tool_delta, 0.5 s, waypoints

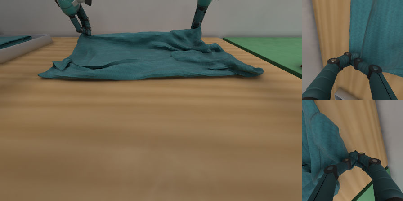R 196 73 569, 5 89 45, 36 -43 83, 0, tips 0 0 145, 12 2 146, -12 11 145. L -289 94 562, -1 89 46, 0 46 -89, 0, tips 0 -1 143, 12 8 142, -12 -11 145. Base. Head 0 42. Camera 161, 0 67 74, 100 0 0

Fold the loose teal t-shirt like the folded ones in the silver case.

R505509492496501499500t500527480i500477486m500480490 L501500500500499501500t500476483i500513492m500520491 B500500500
